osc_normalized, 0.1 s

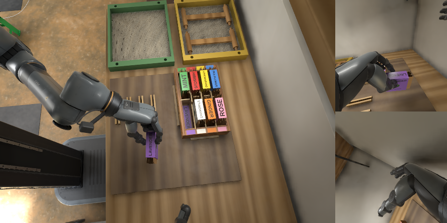R 530 -241 335, 75 66 0, 64 -72 -26, 96, tips 17 -13 122, 29 106 124, 6 107 125, -18 107 121. L 434 -29 156, 17 -51 -84, -98 -12 -12, 10, tips 16 -27 123, 25 -64 125, 6 -44 65, -13 -41 58. Camera 471 -152 722, 3 34 -94, 99 -10 0

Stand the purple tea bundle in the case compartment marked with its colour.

[0.000, 0.000, 0.000, 0.000, 0.000, 0.000, -1.00, 0.000, 0.000, 0.000, 0.000, 0.000, 0.000, 0.000, 0.000, 0.000, 0.000, 0.000, 0.000, 0.130, 0.111, 0.001, 0.023, 0.007, 0.024, 1.00, 0.002, -0.006, -0.001, 0.000, 0.000, 0.000, 0.000, 0.000, 0.000, 0.000, -0.006, -0.005]
